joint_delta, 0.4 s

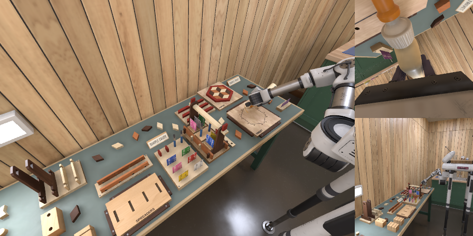R joints 74 113 -121 122 -140 94 -28, 656 -357 118, 22 -88 -41, 95 10 28, 37. Torso joints 674. Base. Camera 258 570 809, 58 -37 -72, -57 -82 -4

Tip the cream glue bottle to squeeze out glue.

R453476478456496506349498 T501 B500500500
